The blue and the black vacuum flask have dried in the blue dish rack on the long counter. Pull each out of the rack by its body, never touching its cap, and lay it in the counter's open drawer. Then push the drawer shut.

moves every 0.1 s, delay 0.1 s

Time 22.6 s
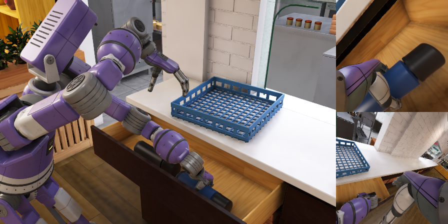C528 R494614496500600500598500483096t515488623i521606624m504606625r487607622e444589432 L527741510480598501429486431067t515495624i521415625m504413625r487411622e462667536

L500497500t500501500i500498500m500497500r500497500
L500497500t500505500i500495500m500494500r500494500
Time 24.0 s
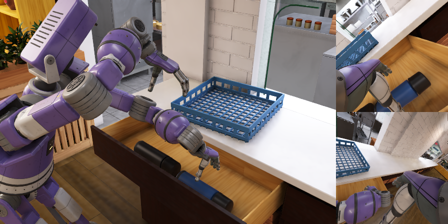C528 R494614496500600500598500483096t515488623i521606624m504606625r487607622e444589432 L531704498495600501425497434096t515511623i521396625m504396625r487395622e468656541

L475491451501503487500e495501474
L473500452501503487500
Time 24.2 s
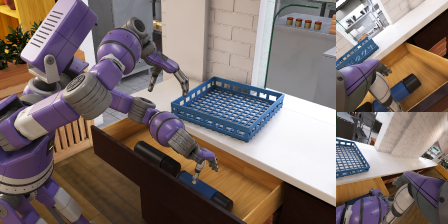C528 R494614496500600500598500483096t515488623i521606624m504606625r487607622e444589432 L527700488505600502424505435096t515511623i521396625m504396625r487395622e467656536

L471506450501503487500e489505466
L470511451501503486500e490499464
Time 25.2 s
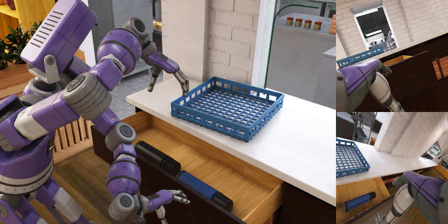C528 R494614496500600500598500483096t515488623i521606624m504606625r487607622e444589432 L499722463557581512440551439096t515511623i521396625m504396625r487395622e445676512

L496519511501498496500e486513501
L499509506
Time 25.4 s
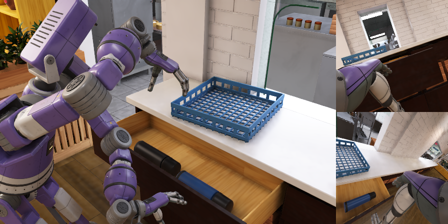C528 R494614496500600500598500483096t515488623i521606624m504606625r487607622e444589432 L498726465560579514443554438096t515511623i521396625m504396625r487395622e442678513

hold
hold
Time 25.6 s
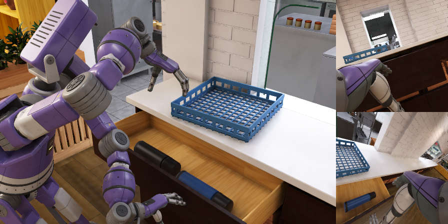C528 R494614496500600500598500483096t515488623i521606624m504606625r487607622e444589432 L498728467561578514444555438096t515511623i521396625m504396625r487395622e441679513

hold
L505500505
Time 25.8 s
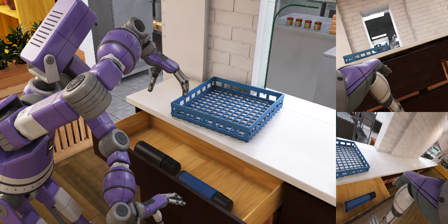C528 R494614496500600500598500483096t515488623i521606624m504606625r487607622e444589432 L498728467561578514444555438096t515511623i521396625m504396625r487395622e441679513

L511500510
L515500514
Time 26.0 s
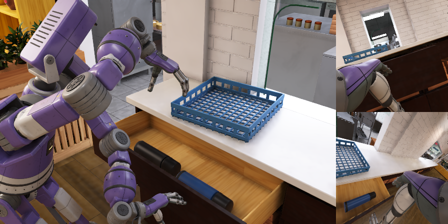C528 R494614496500600500598500483096t515488623i521606624m504606625r487607622e444589432 L500728469561578514444555438096t515511623i521396625m504396625r487395622e442679515

L516500516
L518500517
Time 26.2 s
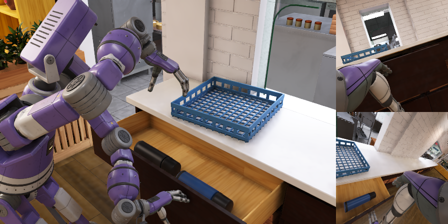C528 R494614496500600500598500483096t515488623i521606624m504606625r487607622e444589432 L503728471561578514444555438096t515511623i521396625m504397626r487398623e444679518

L523500522r500497499
L526501525
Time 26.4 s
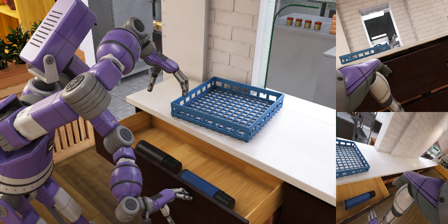C528 R494614496500600500598500483096t515488623i521606624m504606625r487607622e444589432 L506728474561578515444555438096t515511623i521396625m504397626r487398623e445679519

L527501527500500500500m500497499r500495498
L529500529
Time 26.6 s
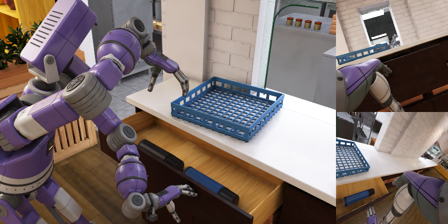C528 R494614496500600500598500483096t515488623i521606624m504606625r487607622e444589432 L511728479561578514444555438096t515511623i521396625m504397626r487398622e447679523

L530500530r500495498e514494522
L531500531m500497500r500494499e514493521
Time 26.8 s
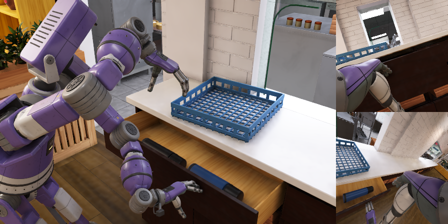C528 R494614496500600500598500483096t515488623i521606624m504606625r487607622e444589432 L518728486561578515444555438096t515511623i521396625m504397625r488398622e451678530

L530500531m501496500r500494499e512494520
L530499530r500494499
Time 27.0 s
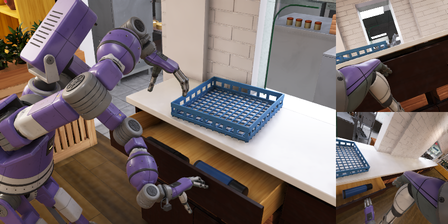C528 R494614496500600500598500483096t515488623i521606624m504606625r487607622e444589432 L523729491561578514444555438096t515511623i521396625m504396625r488397622e453677532

L530499530
L529499529m500497500r500494498
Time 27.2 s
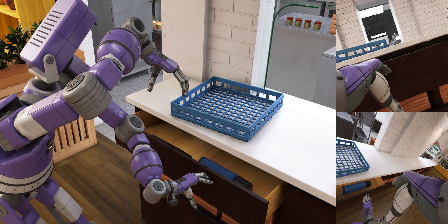C528 R494614496500600500598500483096t515488623i521606624m504606625r487607622e444589432 L530728498561578514444555438096t515511623i521396625m504396625r488396622e455676537

L526499527
L524499525
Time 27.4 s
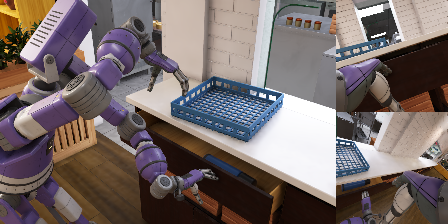C528 R494614496500600500598500483096t515488623i521606624m504606625r487607622e444589432 L534728502561578514444555438096t515511623i521396625m504395625r488396622e456675538

L523499524
L521500522
